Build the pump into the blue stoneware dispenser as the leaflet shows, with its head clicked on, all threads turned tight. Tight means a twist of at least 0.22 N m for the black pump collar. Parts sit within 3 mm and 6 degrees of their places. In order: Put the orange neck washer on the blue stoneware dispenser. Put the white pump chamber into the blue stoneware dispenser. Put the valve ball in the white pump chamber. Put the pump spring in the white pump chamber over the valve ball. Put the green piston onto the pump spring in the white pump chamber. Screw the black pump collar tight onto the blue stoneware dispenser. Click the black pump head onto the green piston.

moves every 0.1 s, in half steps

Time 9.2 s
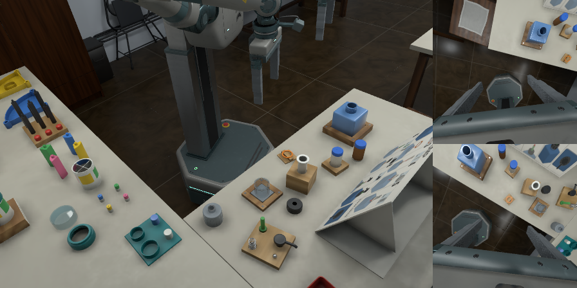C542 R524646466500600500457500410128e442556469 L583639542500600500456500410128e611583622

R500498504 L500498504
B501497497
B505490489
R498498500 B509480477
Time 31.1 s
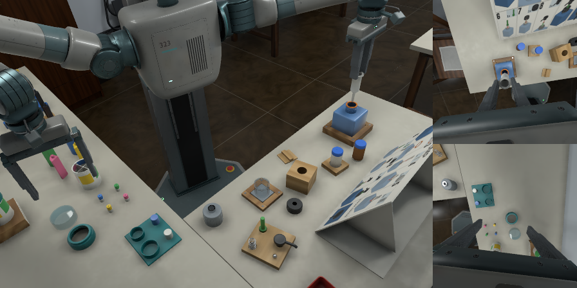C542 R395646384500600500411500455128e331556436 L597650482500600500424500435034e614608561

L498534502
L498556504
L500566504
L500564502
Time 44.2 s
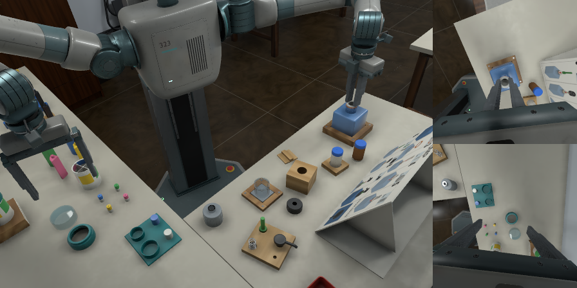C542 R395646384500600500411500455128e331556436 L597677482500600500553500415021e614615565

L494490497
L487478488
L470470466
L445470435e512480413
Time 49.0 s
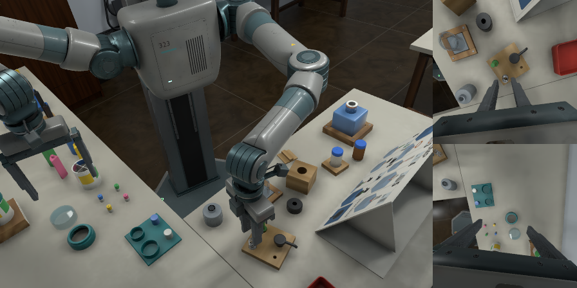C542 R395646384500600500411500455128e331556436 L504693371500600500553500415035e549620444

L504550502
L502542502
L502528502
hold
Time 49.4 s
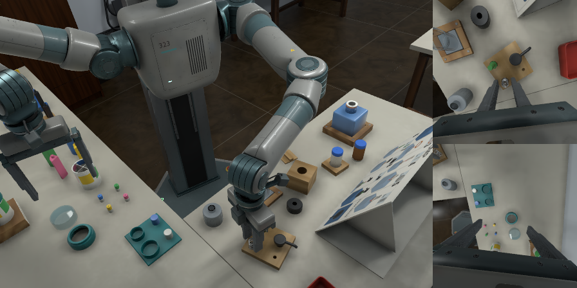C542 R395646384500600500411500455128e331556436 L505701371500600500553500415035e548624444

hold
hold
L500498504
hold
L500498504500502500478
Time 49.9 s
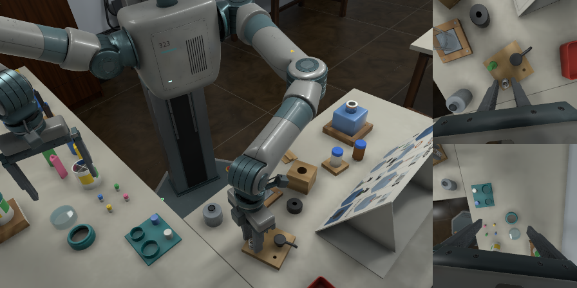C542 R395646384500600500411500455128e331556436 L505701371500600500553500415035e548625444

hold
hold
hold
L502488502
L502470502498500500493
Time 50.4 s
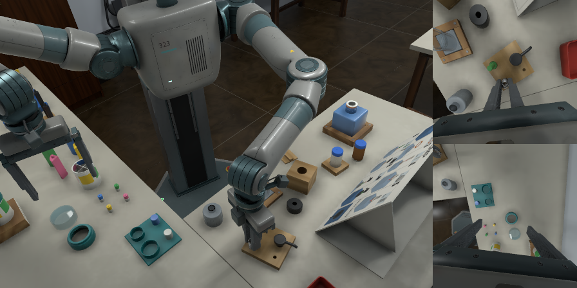C542 R395646384500600500411500455128e331556436 L505701371500600500552500415018e548625444

L505438507
L510404515
L525384531500500500504
L541380551
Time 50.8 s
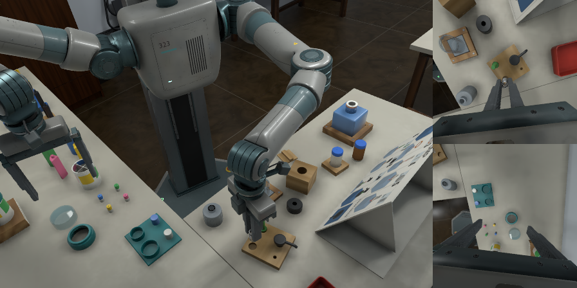C542 R395646384500600500411500455128e331556436 L505692372500600499552499415018e552618445

L560394575
L574416593
L585440606
L592462615
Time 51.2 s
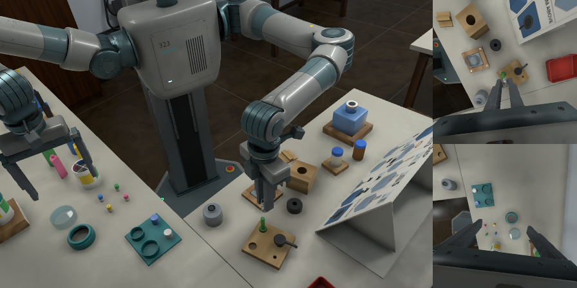C542 R395646384500600500411500455128e331556436 L516675385500600499552499415018e567609454

L595478617
L595488619
L595492619
L595492621
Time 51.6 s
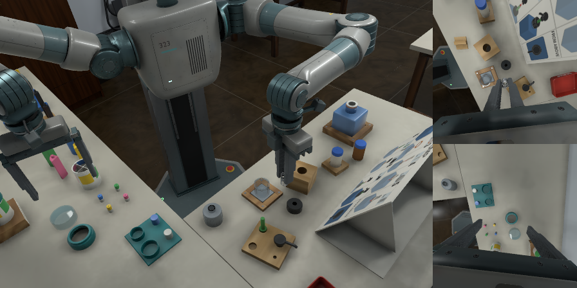C542 R395646384500600500411500455128e331556436 L529672400500600499552499415018e585608469

L597494622
L597494622e585496618
L597494620
L597494620
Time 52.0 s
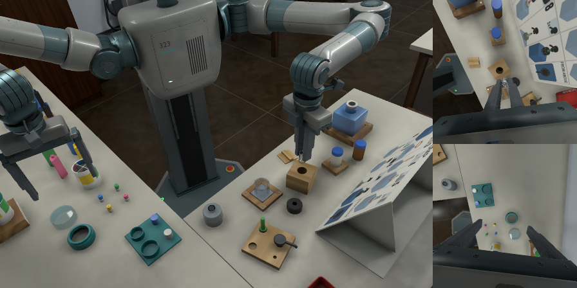C542 R395646384500600500411500455128e331557436 L546671421500600499552499415018e600607488

L595492619
L595492619
L595492619
L595494619
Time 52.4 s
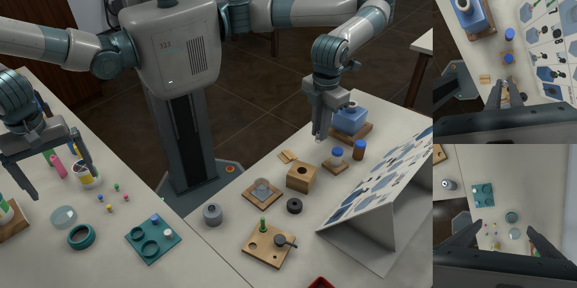C542 R395646384500600500411500455128e331557436 L561670439500600499552499415018e610608509

L595494619e534504643
L595494619
L595492617
L595494617
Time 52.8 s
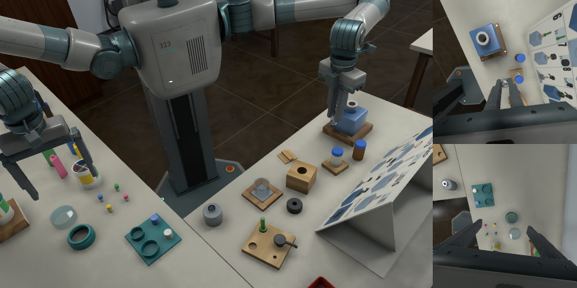C542 R395646384500600500411500455128e331557436 L576669458500600499552499415018e615609533

L593494617
L593496617
L583500606
L567504584
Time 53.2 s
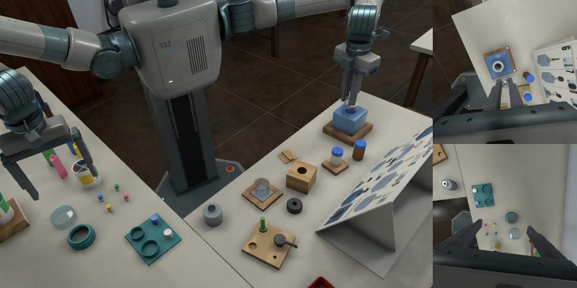C542 R395646384500600500411500455128e331557436 L590669473500600499552500415018e615612557

L544508557
hold
L509502513
hold
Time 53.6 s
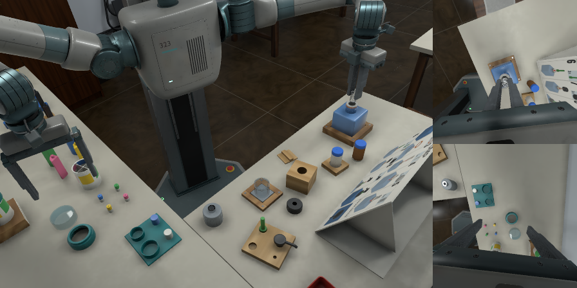C542 R395646384500600500411500455128e331556436 L597670482500600500552500415018e614613565

hold
hold
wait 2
L496500500
hold
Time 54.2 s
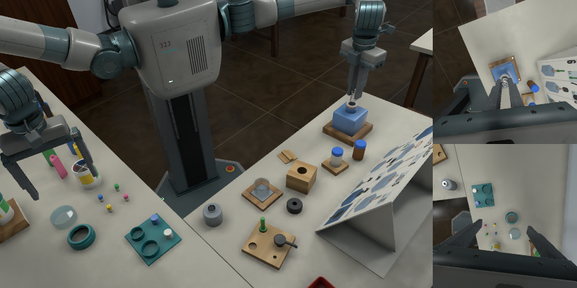C542 R395646384500600500411500455128e331556436 L597670482500600500552500415018e614613565

hold
hold
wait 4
L498508502
L498516502
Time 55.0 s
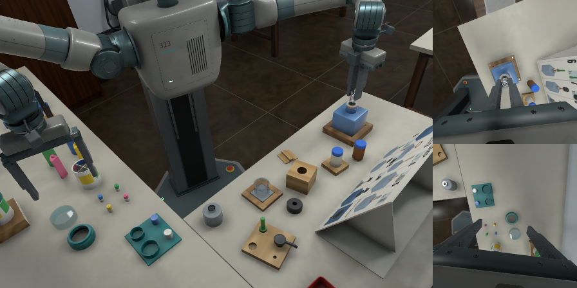C542 R395646384500600500411500455128e331556436 L597670482500600500552500415018e614613565

L498522504
L500518502
L500512502
hold
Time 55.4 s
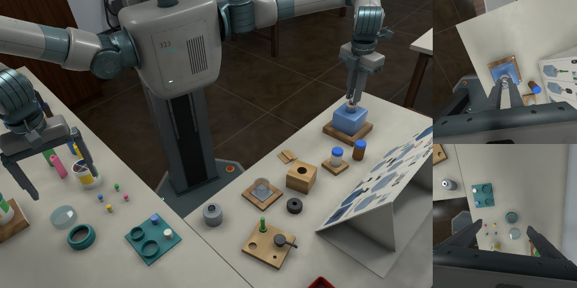C542 R395646384500600500411500455128e331556436 L597673482500600500552500415018e614614565

hold
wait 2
L498504502
L498510502
L498516502
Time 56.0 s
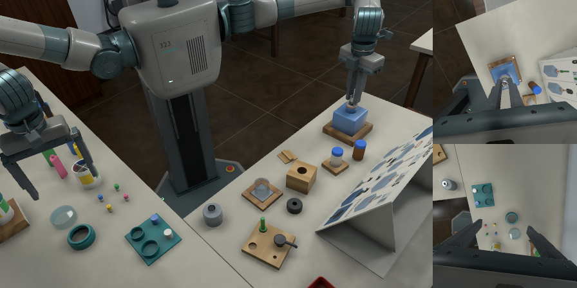C542 R395646384500600500411500455128e331556436 L597674482500600500552500415018e614615565

L500518502
hold
L500506500500500500511
hold
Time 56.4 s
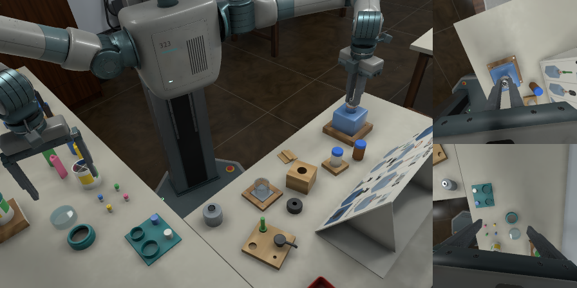C542 R395646384500600500411500455128e331556436 L597677482500600500552500415027e614615566

hold
hold
L498496502
L493484495e501488492
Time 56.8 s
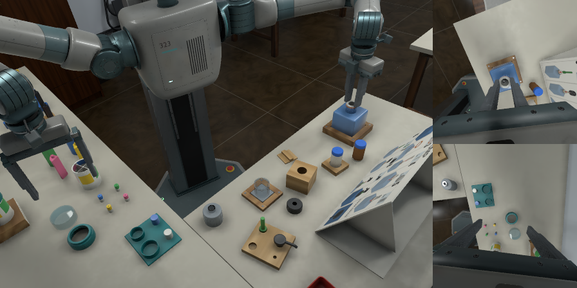C542 R395646384500600500411500455128e331556436 L597677482500600500552500415029e614615565

L484472484
L461468457
L436472428
L416482404
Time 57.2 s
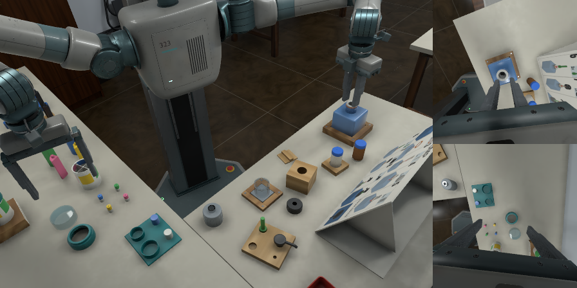C542 R395645384500600500411500455128e331556436 L592673477500600500552500415029e615613559

L407492393
L404500390
L402504390e493488350
L402506390
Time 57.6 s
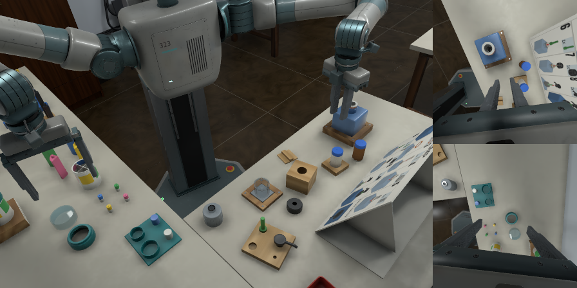C542 R395646384500600500411500455128e331556436 L578672460500600501552500415029e616611535

L404506390
L404506390
L404506388
L404506388e450494357
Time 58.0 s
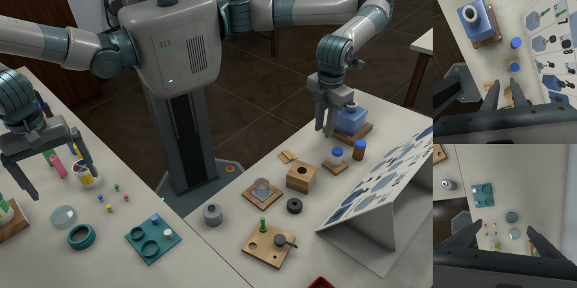C542 R395646384500600500411500455128e331556436 L562674442500600501552501415029e611610511

L404508388
L404508390
L404506390
L404506390
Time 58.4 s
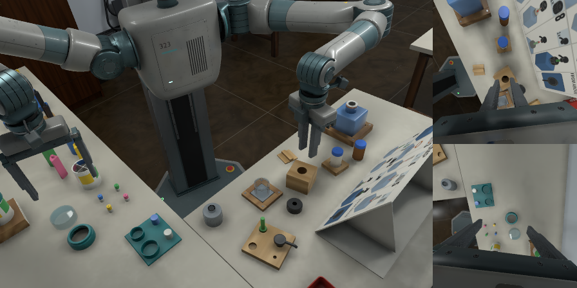C542 R395646384500600500411500455128e331557436 L549675426500600501552501415029e601609490

L404508390
L404508390
L406510391
L406512391
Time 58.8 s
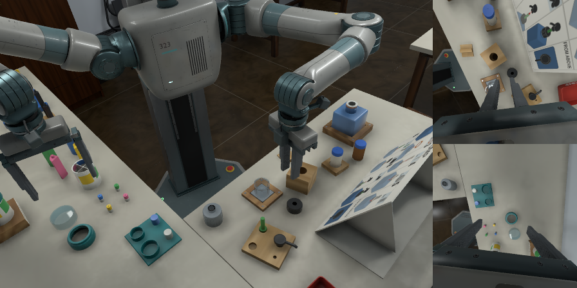C542 R395646384500600500411500455128e331557436 L532677407500600501552501415029e587610471

L407518393
L409530397
L416544404
L436552426
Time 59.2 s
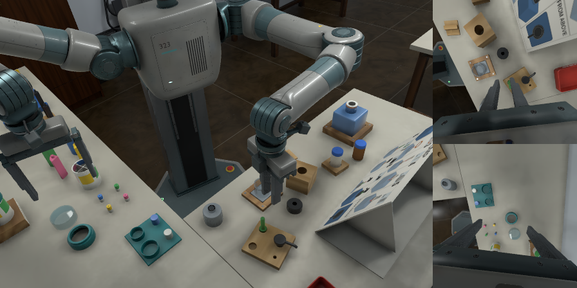C542 R395646384500600500411500455128e331557436 L517681390500600501552501415029e570613456

L459552453
L482536478
hold
hold
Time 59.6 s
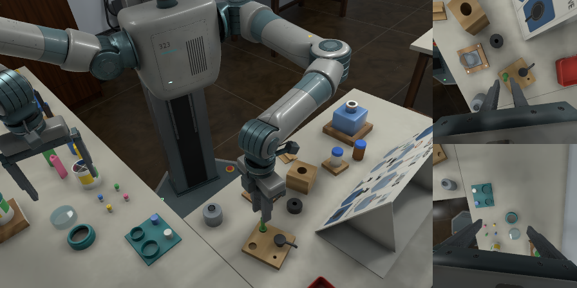C542 R395646384500600500411500455128e331556436 L512688383500600501552500415029e563617451

hold
hold
hold
hold
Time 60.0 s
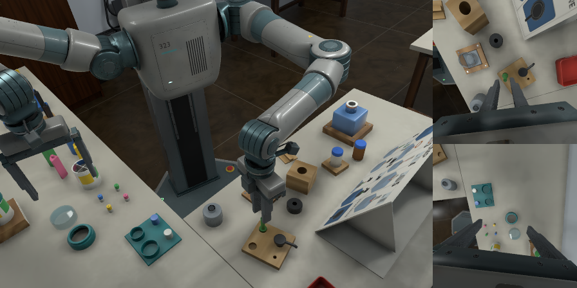C542 R395646384500600500411500455128e331557436 L512688383500600500552500415029e564617451

L502498504
L504498504
hold
hold
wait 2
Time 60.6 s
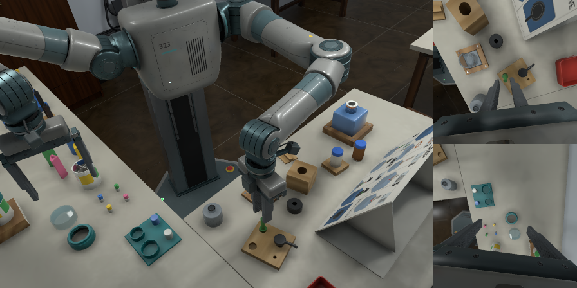C542 R395646384500600500411500455128e331557436 L512688383500600500552500415029e564617452

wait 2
L502512502
L502528502
L502540502
L502542502
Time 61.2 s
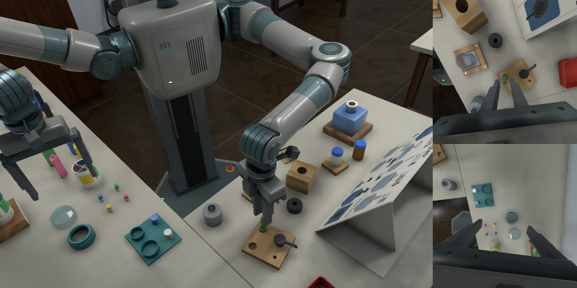C542 R395646384500600500411500455128e331557436 L513692383500600500552500415029e564619452

L502530502
hold
L500504502
hold
hold
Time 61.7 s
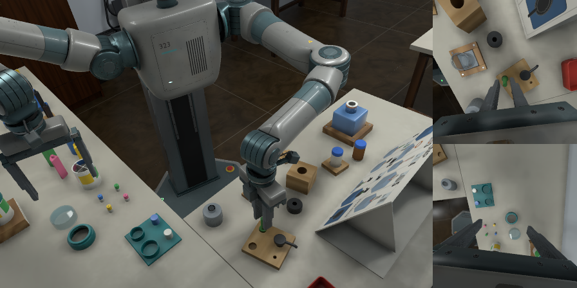C542 R395646384500600500411500455128e331557436 L513695383500600500552500415029e564622452

hold
L502498502500500500479
hold
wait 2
L500494502
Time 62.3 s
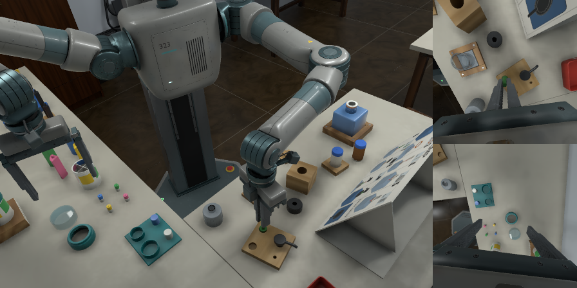C542 R395646384500600500411500455128e331557436 L513695383500600500552500415011e564622451

L500480502
L502458504
L505422511
L514394520e519434512
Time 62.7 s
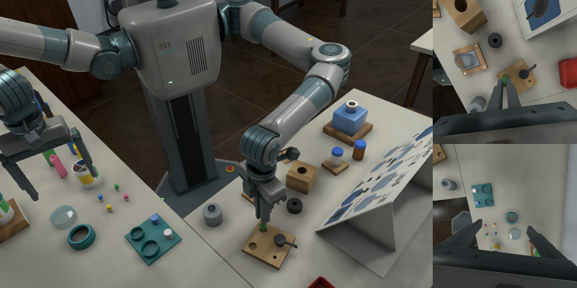C542 R395646384500600500411500455128e331557436 L513690383500600500552500415011e564619452

L530380538
L546382558
L566404578
L578426595
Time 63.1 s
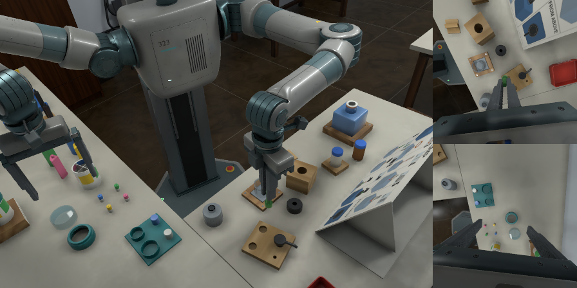C542 R395646384500600500411500455128e331555436 L519673390500600500552500415011e572608457

L589448605
L592466611
L596480615
L595488617
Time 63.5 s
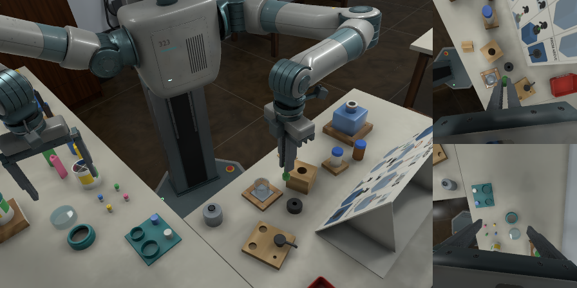C542 R395646384500600500411500455128e331555436 L533666407500600499552499415011e588604472

L597492618
L597492618
L597492618
L595492617e568500630
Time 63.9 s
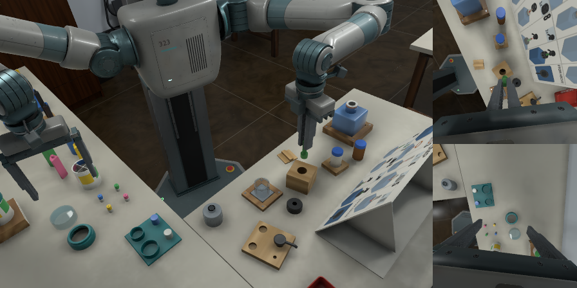C542 R395646384500600500411500455128e331555436 L548665425500600499552499415011e602605491

L596492615
L596492615
L596492615
L596492615
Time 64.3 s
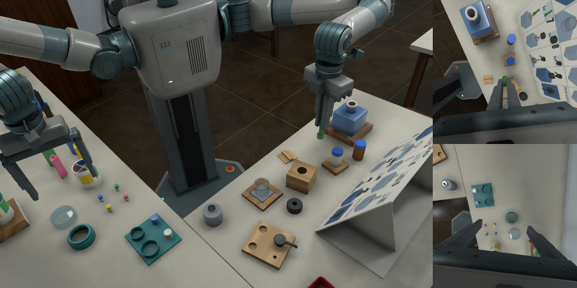C542 R395646384500600500411500455128e331557436 L563663442500600499552500415011e611606512

L596492615
L594492615
L594492615e516508647
L594494615
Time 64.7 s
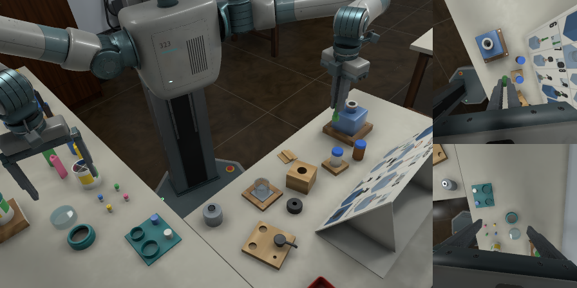C542 R395646384500600500411500455128e331557436 L576663458500600500552500415011e615608536

L594496615
L590498611
L576502593
L556506571
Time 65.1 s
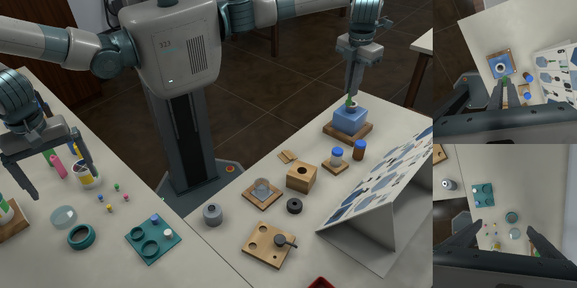C542 R395646384500600500411500455128e331556436 L591662475500600500552500415011e615610558

L533506542
hold
hold
hold
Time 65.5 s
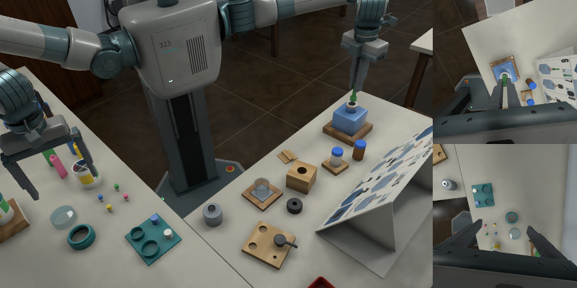C542 R395646384500600500411500455128e331556436 L597663482500600500552500415011e614612564

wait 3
L498498502
L496498500
hold
hold
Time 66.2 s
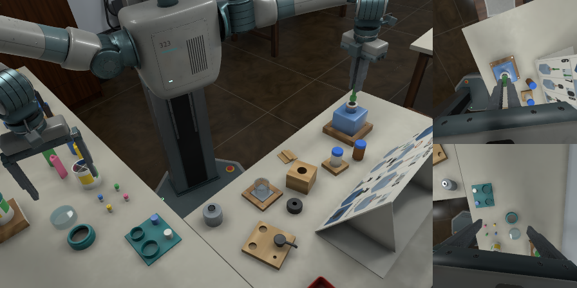C542 R395646384500600500411500455128e331556436 L597663482500600500552500415011e614611564

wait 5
L500510504
L498520504
L498526504
L498524502
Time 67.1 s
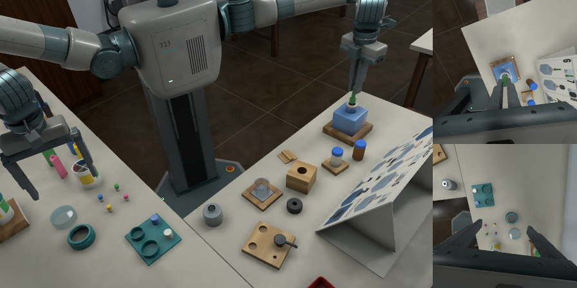C542 R395646384500600500411500455128e331556436 L597666482500600500552500415011e614612564

hold
hold
L500502502
hold
hold
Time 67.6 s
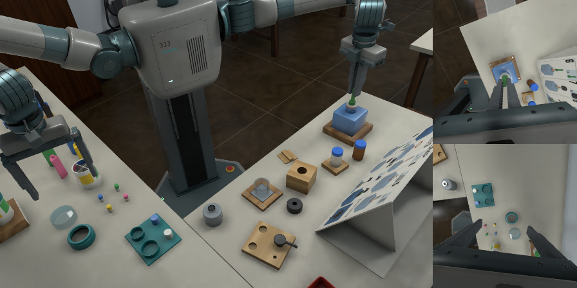C542 R395646384500600500411500455128e331556436 L597668482500600500552500415011e614613565

L500506502
L498514502
L498520502
L498522502
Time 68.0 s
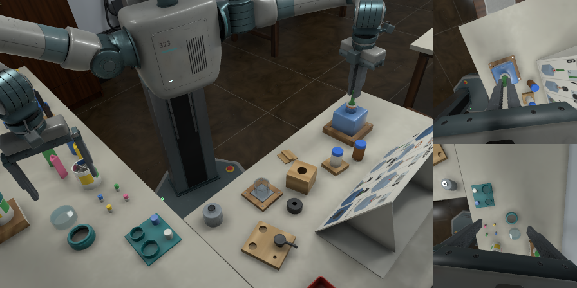C542 R395646384500600500411500455128e331556436 L597669482500600500552500415011e614613565

L500518502
hold
hold
L500502502500500500515
